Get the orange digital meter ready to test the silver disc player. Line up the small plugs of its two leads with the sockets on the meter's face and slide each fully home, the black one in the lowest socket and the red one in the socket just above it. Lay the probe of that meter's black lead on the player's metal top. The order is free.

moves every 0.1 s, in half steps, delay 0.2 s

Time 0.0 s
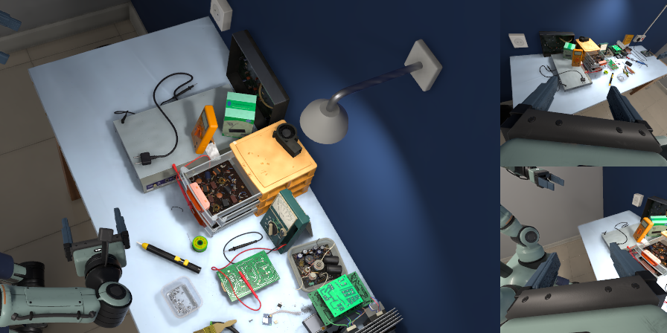C559 R461825402472535589596502529094e407781338 L406815503589545490493493400094e358771436

hold
L507506502500498500500
L517514510501496502494
L539532518500492503500
L561552531499488506494
L580570540499484506500
L592580546500480507495
L596584547499478508500
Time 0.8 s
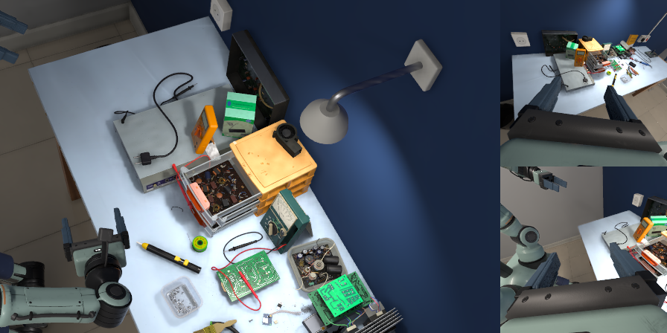C559 R461825402472535589596502529094e407781338 L411819506588546494496493400082e359770438

L598586546499478508495
L597586549499478508500
L599586548500478507495
L597586549500476507500
L599586548500476507495
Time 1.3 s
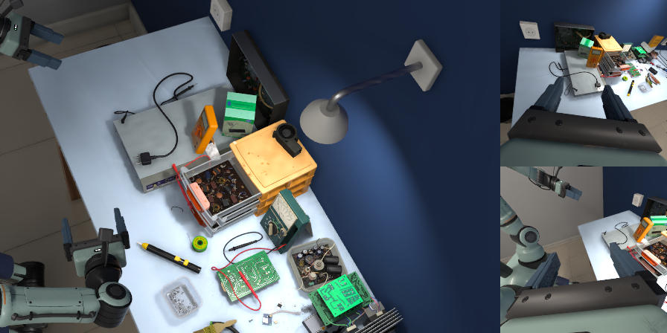C559 R461825402472535589596502529094e407781338 L430835515586551505510493401072e363770449

L597586549499478508500
L599586548499478508495
L597586549502478509500
L599586548502478509495
L597586549500478507500
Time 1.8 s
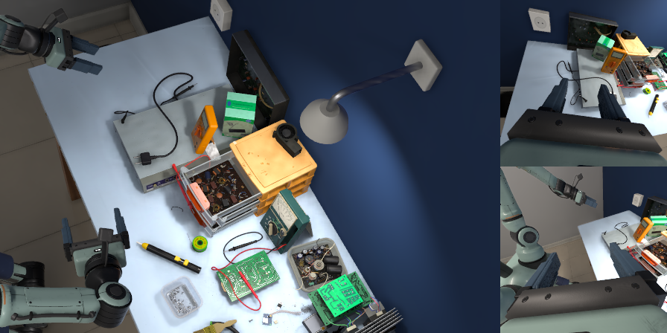C559 R461825402472535589596502529094e407781338 L450853525581555518526493404057e369773467

L597586549499478508495
L596586547499478508500
L597588545499478508495
L597588545499478508500e615570536
L598590546499478508494e633572507
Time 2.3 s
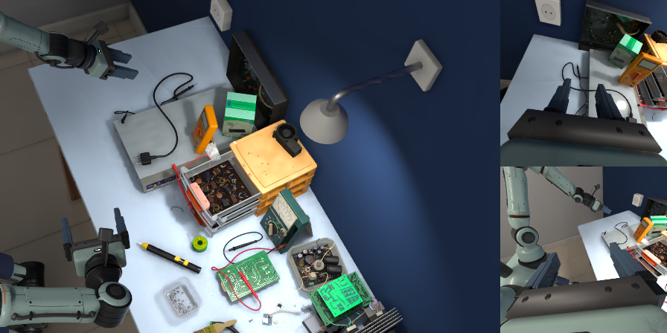C559 R461825402472535589596502529094e407781338 L470870535575560530540495409047e381783488

L599586548502478509500e645576483
L597584549502478509496e645586470
L597578549503478508500e636594464
L595574546503480508500e622604465
L583564540502482506500e597598472
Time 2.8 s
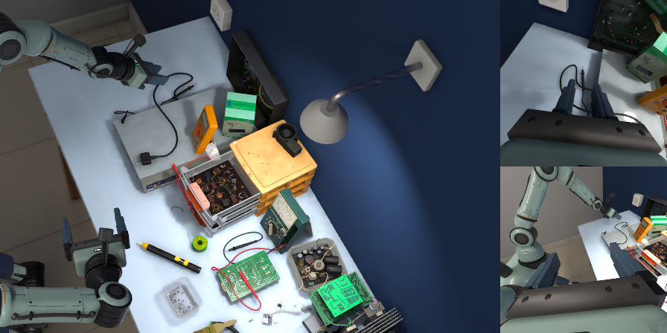C559 R461825402472535589596502529094e407781338 L490889544565565539554496416032e407799491

L565550529502486503500
L540530520501490502500
L521514511503494500497
L509504506500498500497
hold
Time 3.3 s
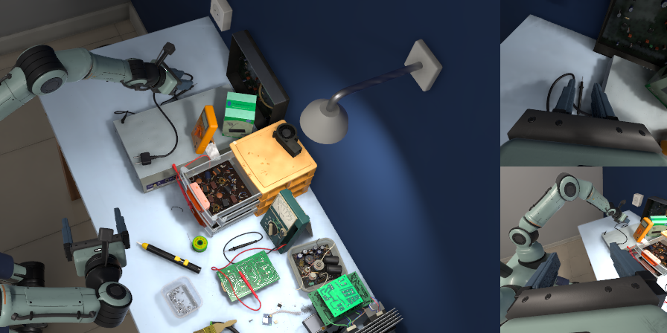C559 R461825402472535589596502529094e407781338 L505901551558567547563499423032e425816486

L501500502500500500500
hold
hold
hold
L500506500500500500497
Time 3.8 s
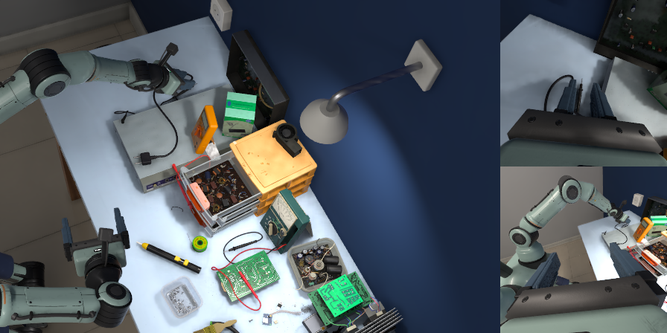C559 R461825402472535589596502529094e407781338 L506902552557567547564500423029e426818486

L498514501500500500489
L498526501
L498536504502500499497
L500540503
L500538503
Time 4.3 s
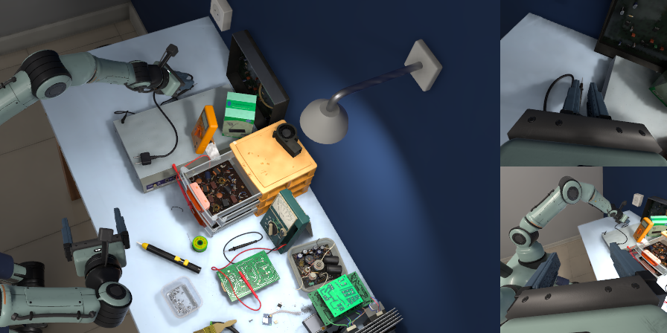C559 R461825402472535589596502529094e407781338 L506904552557567548564500423018e427819486

L500530500e514524492
L498522501e511516492
Le510510493
L500504500
hold
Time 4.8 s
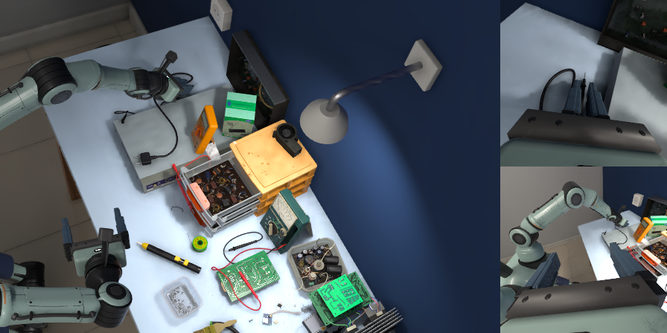C559 R461825402472535589596502529094e407781338 L506911553557567548564500423015e429824485

hold
hold
L500500500500500500485
hold
hold
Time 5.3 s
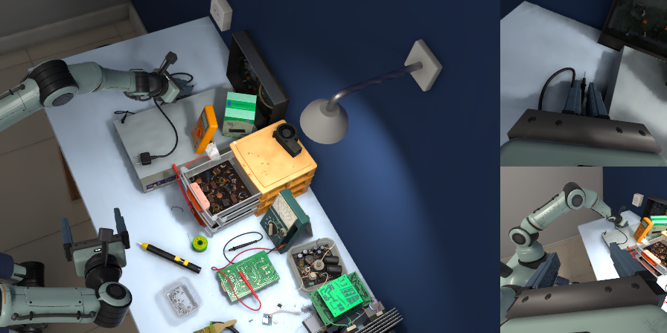C559 R461825402472535589596502529094e407781338 L506911553557566548564500423015e430825485

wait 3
L500500497500504500500
L502502496497508500500
L504502492496516498500
L508502487493524498500
L511504482492530496500
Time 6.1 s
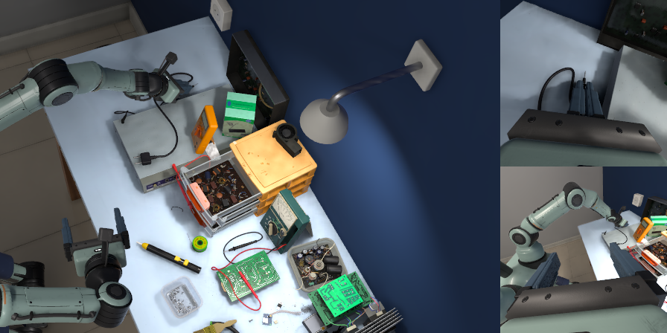C559 R461825402472535589596502529094e407781338 L506911552558566547563500422005e429824485

L513504478492532496500
L514504479492530496500
L513506478492528496500
L512502483495524496500
L510502487495520496500
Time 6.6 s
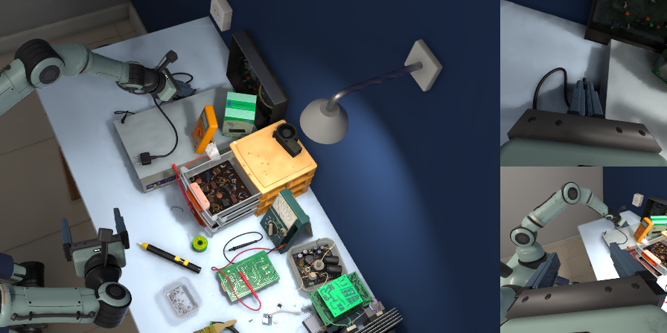C559 R460825402472535589596502529094e407781338 L507911550567567533548495412006e419825500

L507500492498514497500
hold
L502500499499504498500
hold
L500500500
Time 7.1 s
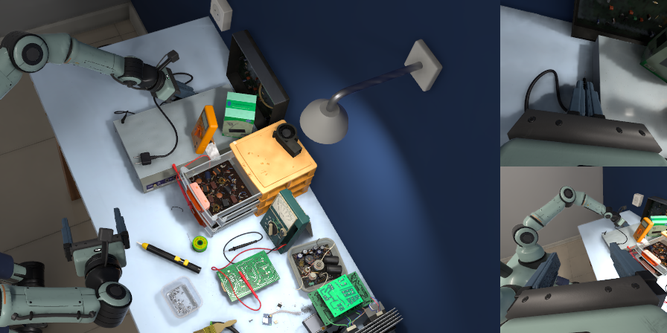C559 R461825402472535589596502529094e407781338 L509911547571567522536492407005e408832512

hold
hold
L500500500500500500510
L500500500500500500509
hold
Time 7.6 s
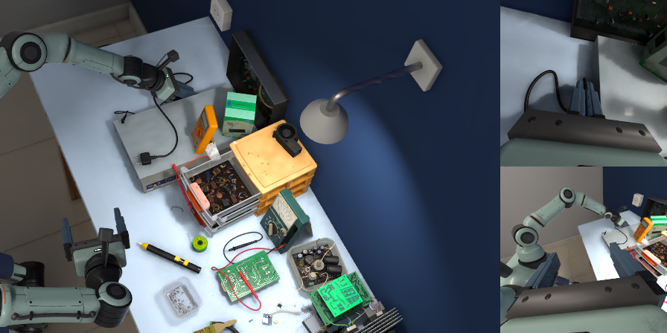C559 R461825402472535589596502529094e407781338 L509911547572566521536491407005e407833513

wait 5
R500512507503504498500 L500492500
R500526517508506497500 L498480501
R501550532514514495500 L498460501
R502572546521520491500 L495444496500502500508
R502590556524524489500 L487432480502502499500
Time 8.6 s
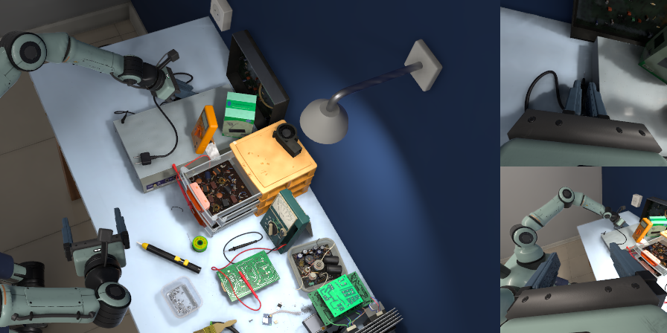C559 R461827403474534590596501528094e407781338 L509910547572566521536491407014e406833513

R502598562528526487500 L477430457504504499514
R502592556523526487500 L470436437504504499500
R502584549522524489500 L464442429504504499500
R501576544520522490500 L460446427502504499514
R500582550523522490500 L452442421503504498500
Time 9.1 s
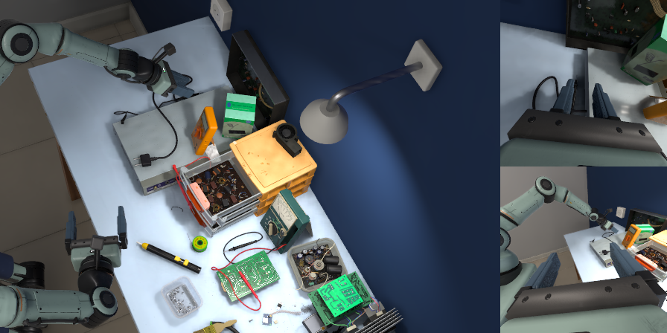C559 R461843414490520598599490512094e412784339 L506898542572566521534493406036e405818508

R502592556526526488500 L448438411506504498513
R502600559528528487500 L453434402506506498500
R503604560529530485500 L468434399506506498513
R502602562529530485500 L502442400506506498500
R502604562529530485500 L537448404507506500513
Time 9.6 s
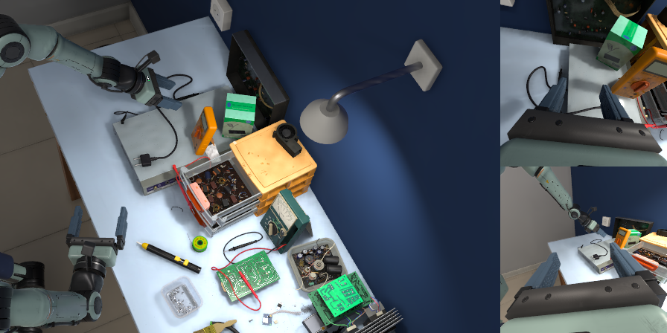C559 R462861425508503600598482493094e428794343 L497886525574564520530495405063e406796489

R502600556528528487500 L567454409507506500500e532484423
R503594553525526486500e571654557 L580458414506506501505e542494420
R501576542520522490500 L572466430504506499500e540500430
R499556531514516492500 L556474448e530502447
R499532518509510496500 L531486471
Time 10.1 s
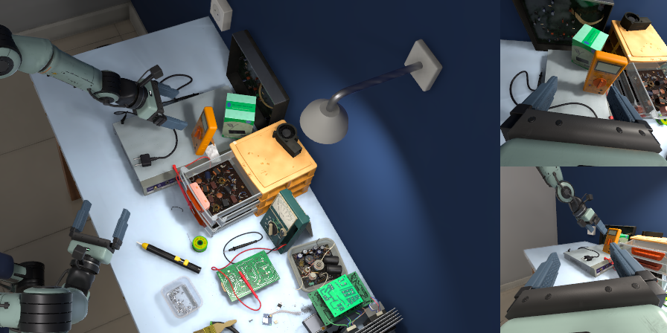C559 R462881437526481595593477470094e448823351 L504875506576562520526499404094e407788474

L515492486502502499500
hold
hold
hold
L506504501
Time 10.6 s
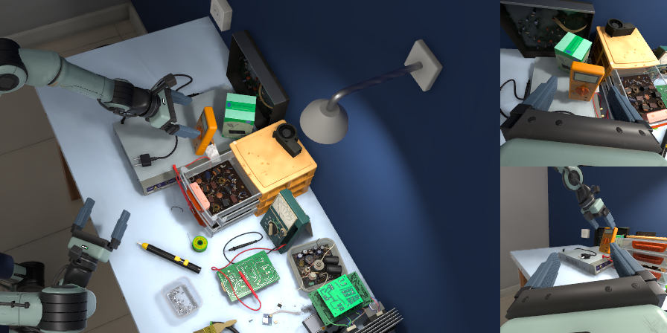C559 R462889441532474591589476461094e452836356 L511872499576561519524500403094e411789467

L511510502
L522518503
L531528504
L540534507
L544538509
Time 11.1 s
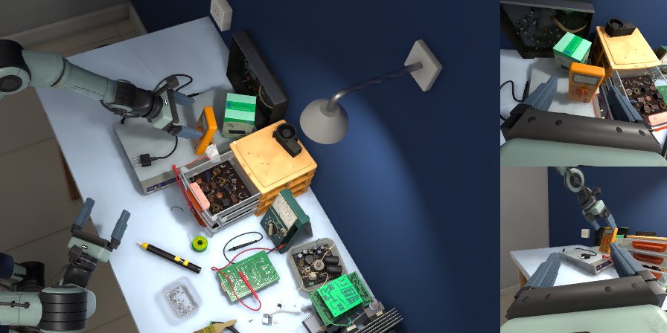C559 R462889441532474591589476461094e452836356 L513873499577561519524500403094e412790467

L544536509
L542534509
L535528506
L525520503
hold
